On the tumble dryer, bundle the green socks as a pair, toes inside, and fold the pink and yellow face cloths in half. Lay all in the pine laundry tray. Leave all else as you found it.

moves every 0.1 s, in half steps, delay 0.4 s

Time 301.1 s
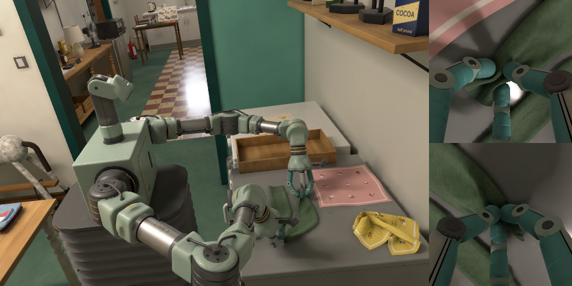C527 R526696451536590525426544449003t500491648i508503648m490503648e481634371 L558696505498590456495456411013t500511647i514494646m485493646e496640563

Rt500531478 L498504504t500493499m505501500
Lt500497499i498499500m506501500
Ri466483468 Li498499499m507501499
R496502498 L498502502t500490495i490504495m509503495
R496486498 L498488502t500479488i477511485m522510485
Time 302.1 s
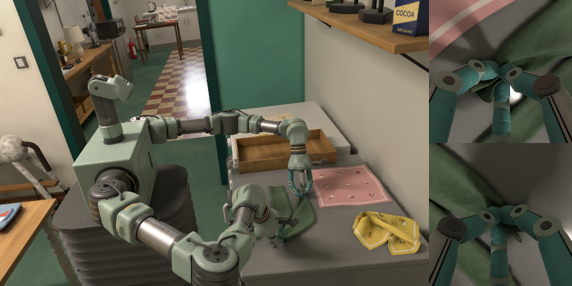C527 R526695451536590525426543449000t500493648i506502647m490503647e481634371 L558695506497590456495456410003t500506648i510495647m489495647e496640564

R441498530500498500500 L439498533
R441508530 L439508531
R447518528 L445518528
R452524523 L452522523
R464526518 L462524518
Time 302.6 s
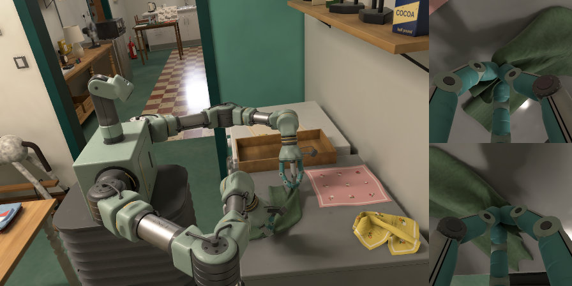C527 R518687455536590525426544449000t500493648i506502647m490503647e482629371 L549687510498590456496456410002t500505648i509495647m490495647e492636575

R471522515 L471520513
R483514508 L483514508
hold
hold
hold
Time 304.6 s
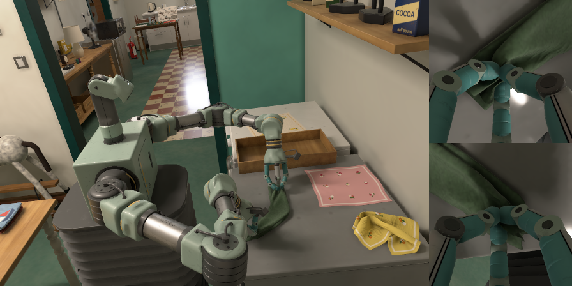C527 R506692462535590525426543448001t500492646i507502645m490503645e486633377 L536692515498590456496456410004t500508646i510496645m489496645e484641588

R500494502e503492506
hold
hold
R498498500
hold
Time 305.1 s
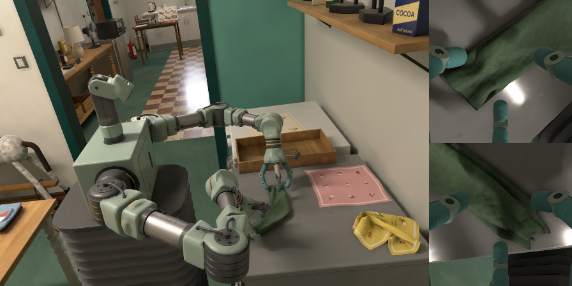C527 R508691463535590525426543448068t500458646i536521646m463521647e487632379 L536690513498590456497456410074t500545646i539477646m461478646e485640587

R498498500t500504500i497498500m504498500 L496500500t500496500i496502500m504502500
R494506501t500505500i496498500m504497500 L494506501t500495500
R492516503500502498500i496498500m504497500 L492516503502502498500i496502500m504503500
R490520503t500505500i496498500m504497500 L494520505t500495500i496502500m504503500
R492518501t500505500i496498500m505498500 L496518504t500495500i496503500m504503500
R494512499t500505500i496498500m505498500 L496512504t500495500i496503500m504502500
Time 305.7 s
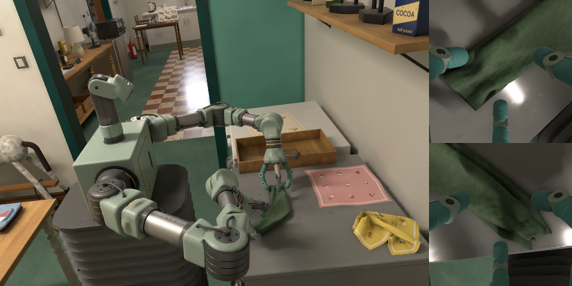C527 R508690463535590525426543448067t500459646i536521646m464521647e487631379 L536690513498590456497456410071t500544646i538478647m462478647e485640587

R496508498t500505500i496498500m505498500 L496508502t500495500i496503500m505502500
R496504498t500505500i496498500m504497500 L496504502t500495500i496502500m505502500
R494502499t500505500i496498500m504497500 L498502502t500495500i496502500m505502500
R496502496500502500500t500505500i496498500m504498500 L498502504t500495500i496502500m504502500
R496502496t500505500i496498500m505498500 L498502504t500495500i496502500m504502500
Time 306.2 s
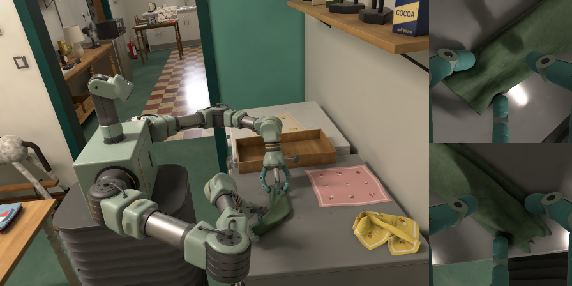C527 R507694464536590525426544449052t500467646i530517646m471517647e488634380 L535694514498590457495457410056t500536646i532482647m468482647e484642588

Rt500505500i496498500m505498500 Lt500495500i496502500m504502500
R494502499t500505500i496498500m504498500 L498502502t500495500i496501500m504501500
Rt500505500i496498500m504498500 L498500502t500496500i496501500m504501500
R494500499t500505500m504498500 L498500504t500496500i496501500m504501500
R496500498t500505500i496499500m504499500 L498500504t500496500i496501500
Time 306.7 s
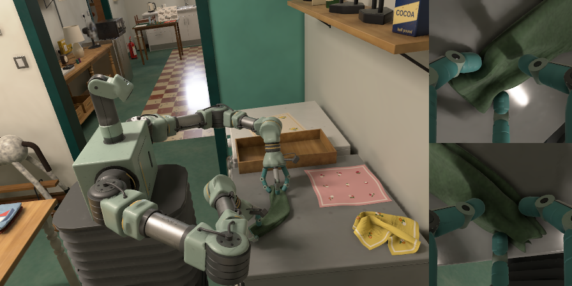C527 R506695463537590525426544449038t500474646i525514646m477513646e487635379 L535695515498590457495457410042t500528646i526486646m474486646e484642588

R496500496t500505500i497499500m504499500 L498500504t500496500i496501500m504501500
R496500498t500505500i497499500m504499500 L498500502t500496500i496501501m503501501
R494500499t500505500i497499501m504499501 L498500502t500496500m503501501
R494500499t500505500i497499501m504499501 L498502502t500496500i496501500m504501500
Rt500505500i496499500m504498500 L498502504t500496500i495502500m504501500
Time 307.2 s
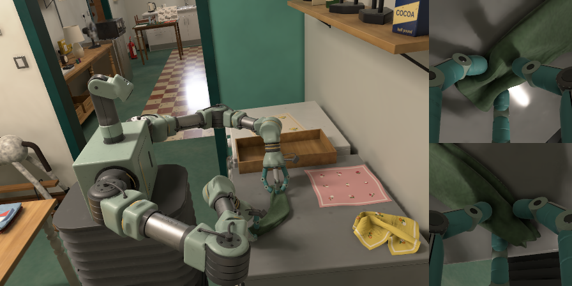C527 R506696463537590524426544450024t500482646i520511646m483509646e487635379 L535696515498590457495457410029t500521646i521489646m480489646e484643588

R496502498t500505500i495498500m505498500 Lt500496500m504501500
R496502498t500505500i495498500m505498500 L498502504t500496500i496501500m504501500
R496502496t500506499m505498500 Lt500495500i495501500m504501500
R496502496t500503499i495498500m505498500 L498502504t500495500m504501500
Ri495498499m502500499 Lt500495500i495501501m504501501
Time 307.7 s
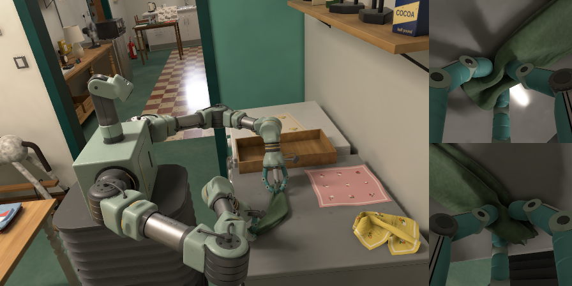C527 R505696462537590524426544450012t500489647i516508647m488506647e487635379 L535696516499590457495456410018t500515646i516492646m484492646e483643589

Ri494498500 L498502502t500494499i495501500m504501500
Rt500503498i494498499 Lt500493499i494501500m505501500
Ri494497499 Lt500497498i493502499m506502499
Rt500509496i492496496m509497496 Lt500498498i497499499m504501499
R498500502498500502500t500520489i479489485m522490486 L496504500t500485492i483507490m516507491
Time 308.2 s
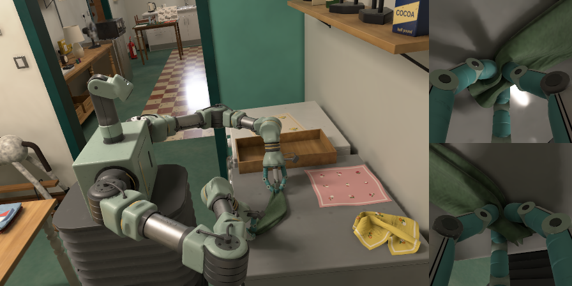C527 R504696462537590525426544450007t500489649i511506647m490504648e486635378 L535696517499590456495456410008t500510647i512495647m488495647e483643589

R505482508493500509500t500529481i469483473m533484473 L496502500498500500500t500474485i472514479m527514480
R513460513488498515500t500531478i466481469m535482469 L498500500494500501500t500467478i464518468m535518469
R520446520484496522500t500530479 L498498500494500501500
R525446524483492526500 L498498502494500501500
R527454527481486528500 L496498500494500501500t500470479
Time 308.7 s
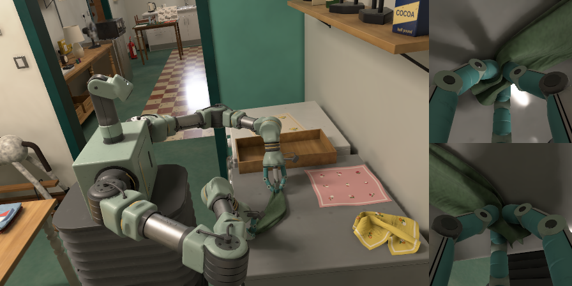C527 R504696462536590524425543449004t500490648i509505647m490504647e487635378 L535696517499590456495456410005t500510648i511496647m490496647e483643589

R529460529479482528500
R531468531477482529500 L498496500496500500500
R534476533477484529500 L498496500496500500500
R534486533473488529500 L498496500494500501500
R534494533471494527500 L498494498
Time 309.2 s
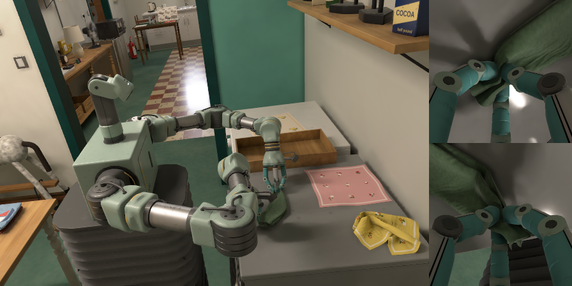C527 R509687466520597514423524442003t500491647i509505647m491504647e493624388 L535696517498588453496453412004t500508647i510495647m490495647e482644590

R531502531469498525500 L498494498496500500500
R529508529468500523500 L498494498496500500500
R527516527470500521500 L498496500494500501500
R525520526472500519500 L498494500494500499500
R522522520478500516500 L496494498494500499500
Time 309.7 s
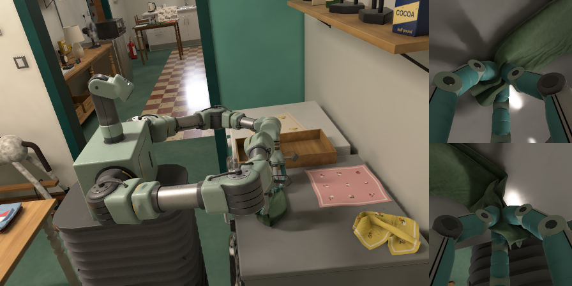C527 R517683474494600492428490432003t500491647i508505647m491504647e499615409 L535696517498586449496449414004t500508647i510495647m490495647e481645591

R518520516481500514500 L496494496494500501500
R509514509 L498496496496500500500
R502506502
hold
hold
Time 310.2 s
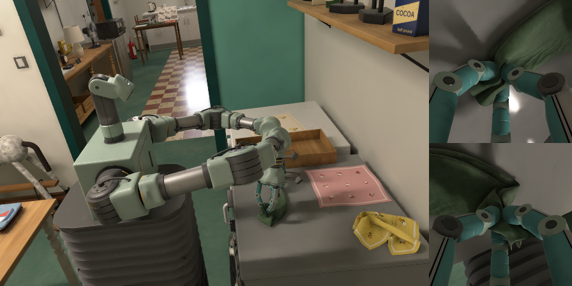C527 R522687479479594472431466436003t500491647i508505647m491504647e501614435 L535695518498584446496446416004t500508647i510495647m490495647e480646592

R498498498500500500500 L496496498
hold
hold
R498498500t500529480i468481470m533482470
R500498502t500521486i475485479m526486479
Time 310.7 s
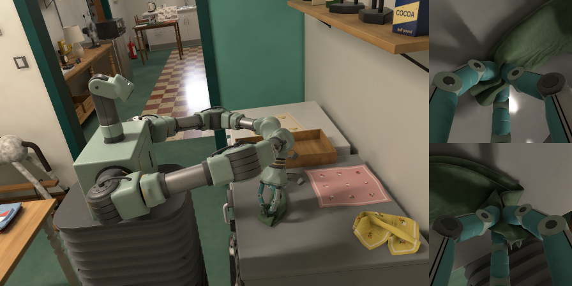C527 R523689480476592468432460438003t500491647i508505647m491504647e501615441 L535695517498583444496444417004t500508647i510495647m490495647e480646592

R507498511506500495500t500506495i491495493m510495493
R514498519513500491500t500494499i504502499m497503499
R521498528521500486500t500493500i505503500m495504500
R525496531524502481500t500493500i506504501m495505501
R523486530526506479500
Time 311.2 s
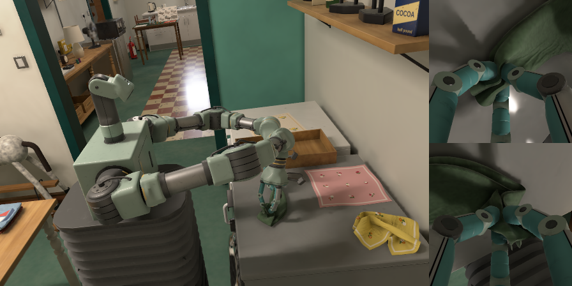C527 R524689481476592468433460438003t500491647i509505647m491504646e501616442 L535695517498583444496444417004t500508647i510495647m490495647e480646592

R518468522526512477500t500499500i501501500m499501500
R505444506524520477500
R495428488520528480500t500503499i495497498m504497498
R488428467516532484500t500507497i490494495m510494495
R489442451513534489500t500511495i485491492m515491492
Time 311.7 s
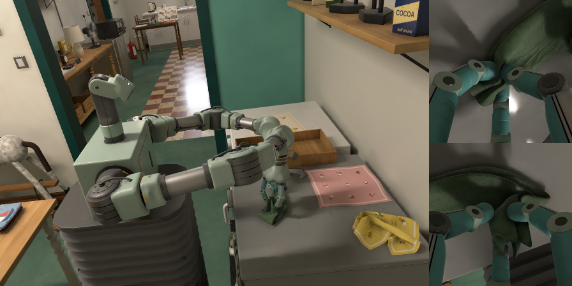C527 R529688488487598484427479434018t500483646i515509647m485509646e502617438 L535695517498583444496444417004t500508647i510495647m490495647e480646592

R489460437507538493500t500498501i503502502m497502502
R490476429504540498500
R492484420500542500500m493505504
R491488412500542500500
R490490409500544500500
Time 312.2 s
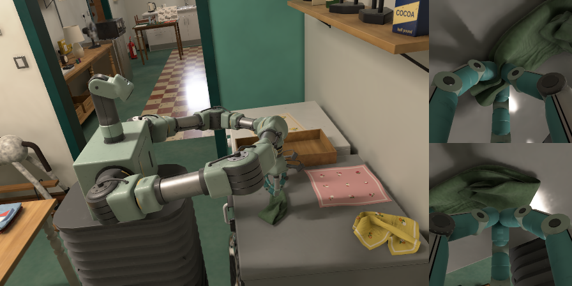C527 R529674483499600499413499451000t500491643i506503642m494503642e501611422 L535695517498583444496444417004t500508647i510495647m490495647e480646592

R490490407500542500500
R490490407500542500500
R490488409500542500500
R491490412500540500500
R492490420500536500500
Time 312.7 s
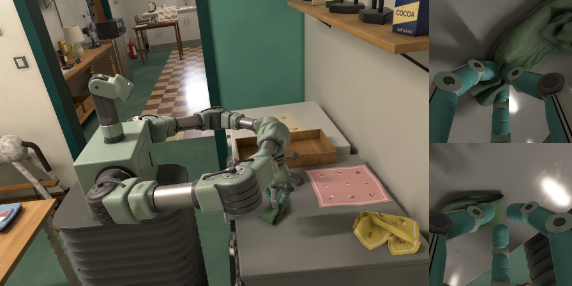C527 R528671465500600500401500483015t500484646i513508647m486508647e497610403 L535695517498583444496444417004t500508647i510495647m490495647e480646592

R493492432498530500500
R492492447498524500500
R495494468500516500500
R497496486
hold
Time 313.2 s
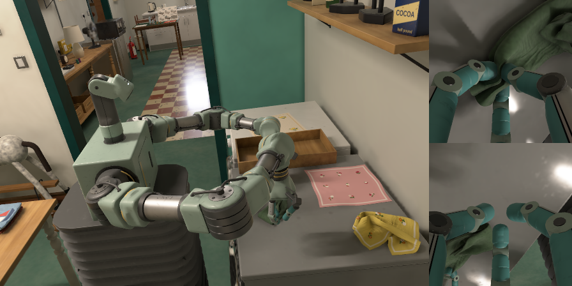C527 R527670445500600501401500514015t500484646i513508647m486508647e490610386 L535695517498583444496444417004t500508647i510495647m490495647e480646592

hold
R502498484 L497482494512500499500
R506498463 L497466486524500499500
R512498442 L493450477534500498500
R515498434 L493446471538500498500
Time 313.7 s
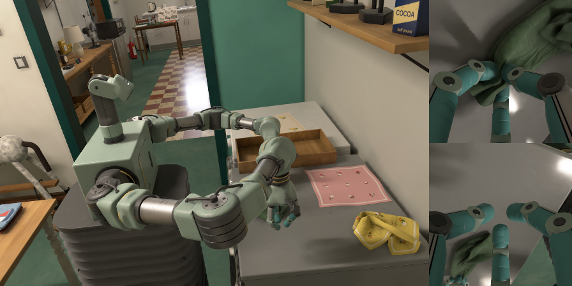C527 R526669439500600500403500523015t500484646i513508647m486508647e486610380 L535695517498583444496444417004t500508647i510495647m490495647e480646592

R515498436 L490448467540502496500
R512498442 L490456467542506496500
R511498449498500500500 L490462467540510494500
R511498453 L490466465540512494500i465520469
R511496453 L490470461540514494500
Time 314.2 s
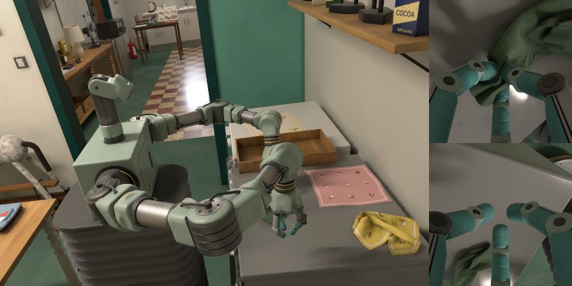C527 R529669429500600501403500523015t500484646i513508647m486508647e483610376 L535687514498593463495463407004t500508647i510495647m490495647e485637587

R511496453500500500500 L487474455540514494500
R511496451 L487478453539512492500
R511498451 L487482451539510492500
R511496451 L487488449539508488500
R511496453 L484494445539504486500e511472380
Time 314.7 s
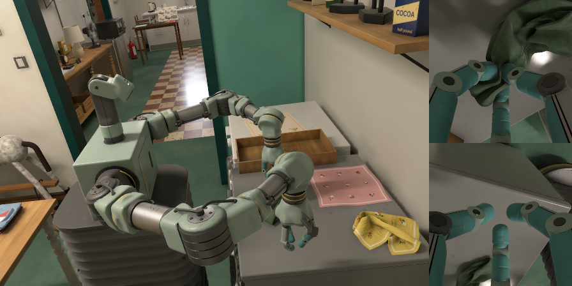C527 R532669418500600500403500523015t500484646i513508647m486508647e480610371 L533680506501600494486494401004t500508647i510495647m490495647e494621572

R509496453 L484502445539502484500
R509498455 L484512443539500486500
R509498457 L486518447539500486500
R510496459 L484524447539500486500
R510496459 L485530451537500484500
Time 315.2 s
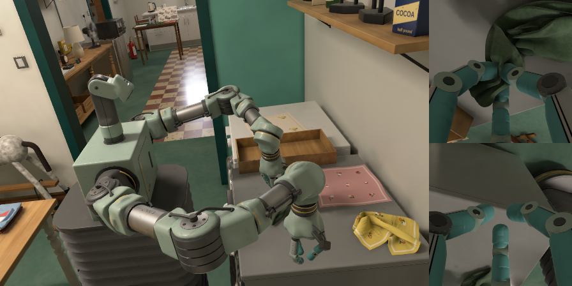C527 R536669406499600500403499523015t500484646i513508647m486508647e476610368 L531677495509596525481526405004t500507647i510494647m490495647e498610548

R508496461 L485536451533500484500
R507496467 L488536459527500487500
R505496475 L491530469521500492500
R503496488 L492516485513500495500
R500496496
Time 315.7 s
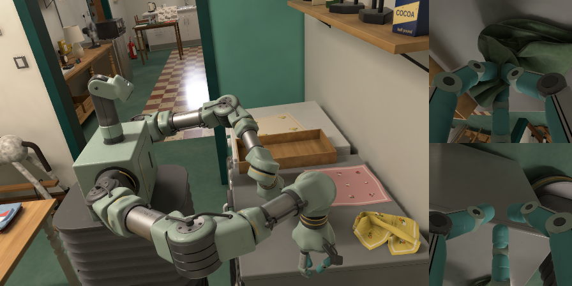C527 R538669395499600500403499523015t500484646i513508647m486508647e474610366 L528682483519583553486555418003t500507647i509494647m490495647e497609518

hold
hold
L498498502
Lm533519470
L496498498t500480486i474515479m525514480
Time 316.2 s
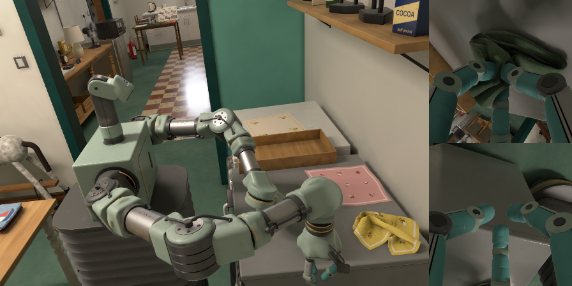C527 R540669391499600500403499523015t500484646i513508647m486508647e474610365 L527687478523574563489566426003t500507647i509494647m490495647e492614502

L496498496t500498496i492505493m507504494
L493496493t500511499i506496499m494496499
L493494491t500513500i509495500m491494501
L490486485t500513501i510494501m491493502
L490480481t500506501i506496501m494496501
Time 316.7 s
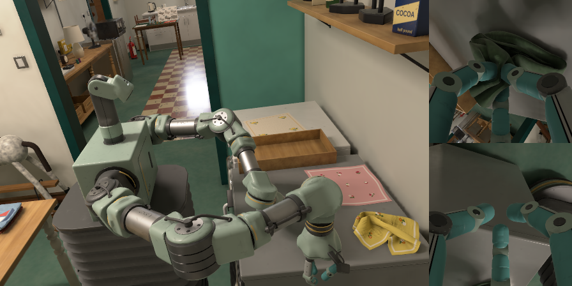C527 R540669391500600500403500523015t500484646i513508647m486508647e474610365 L527687478523574563489566426004t500508647i510494647m490495646e492614502

L488472479496504502500t500501500i501499500m499499500
L488468481493508507500
L493464491483514512500
R497496506 L496462500478518516500t500499500
R494496521500498500500 L501464512474522519500
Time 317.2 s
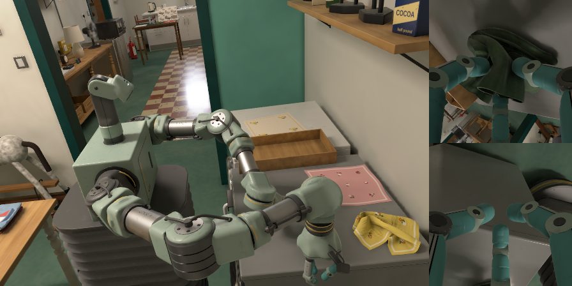C527 R540669391500600500403500523015t500484646i513508647m486508647e474610365 L526685474523574563489566426028t500522647i519489647m481489647e491613499

R492496539500496500500 L502470518472524521500e527490584
R490498555500494500500 L504480522472524521500
R488498562500494500500 L506488521472524521500
R487498566500494500500 L507494523472524521500
R487496566500494498500 L507498523472524521500
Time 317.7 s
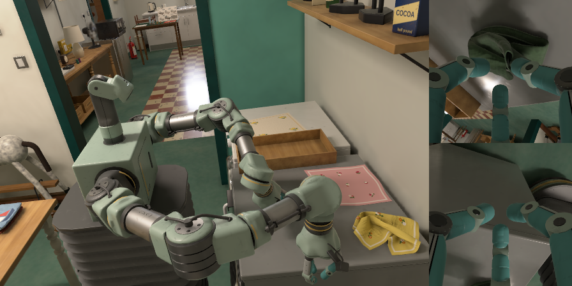C527 R539669393500600500403499523015t500484646i513508647m486508647e474610365 L525678472522585548472552420025t500521646i518490646m482489646e493607507

R487496566500494498500 L507500523472524521500
R487496564500494500500 L507502523472524519500
R486498562500494500500 L507502523472522519500
R488498560500494500500 L507504523476520519500
R489498549500494500500 L506504521480518516500
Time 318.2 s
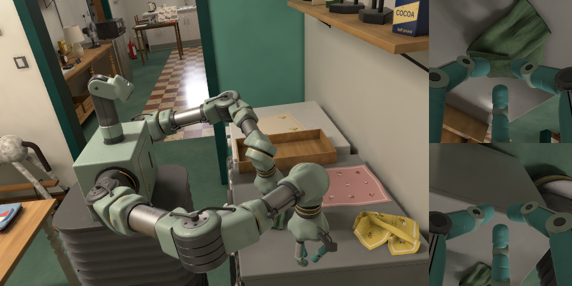C527 R537669406500600500402500518015t500484646i513508647m486508647e477610368 L527677476514596524450527418025t500520646i518490646m482489646e498608527

R492496539 L506502517483514512500
R492496523
L498498504494504503500
hold
L498498502500500500500
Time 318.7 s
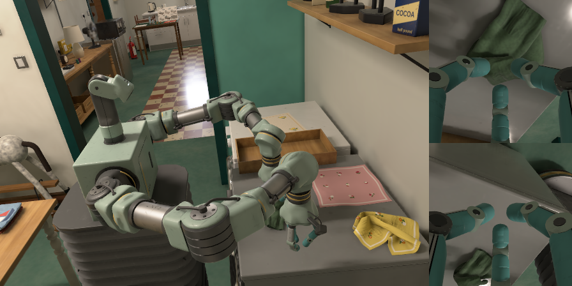C527 R535669419500600500401500513015t500484646i513508647m486508647e481610373 L528678480502600503434504425025t500520646i518490646m482489646e499614542

hold
hold
hold
hold
L496498502
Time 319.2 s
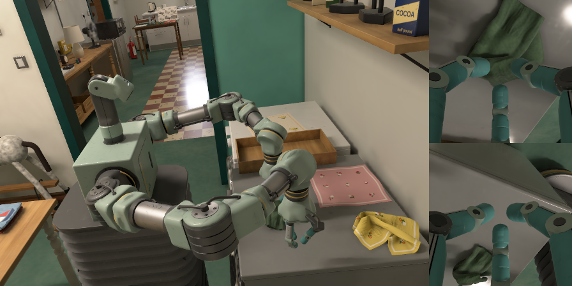C527 R534669421500600500401500513015t500484646i513508647m486508647e482610374 L529678481500600500432500426025t500520646i518490646m482489646e499615545

hold
L496498504
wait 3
L489498529
L482500560
L477504589
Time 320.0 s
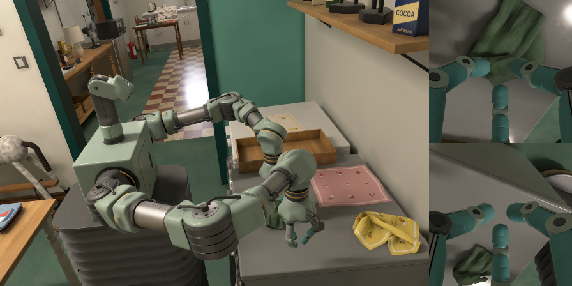C527 R534669421500600500401500513015t500484646i513508647m486508647e482610374 L529678481500600500432500426025t500520646i518490646m482489646e499615546

L474512595
L474530581
L478546555e491540549
L491542509
L503526468
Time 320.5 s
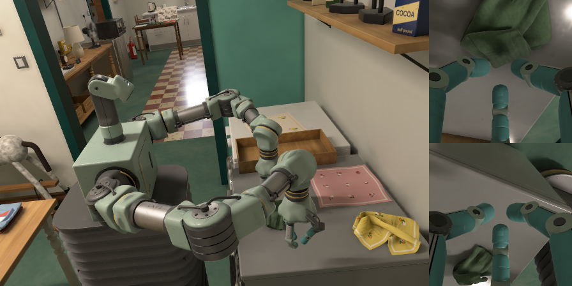C527 R534669421500600500401500513015t500484646i513508647m486508647e482610374 L526679492500600500432500426025t500520646i518490646m482489646e498615555

L510508439
L511502432
L511500432
L511500434
L511500434
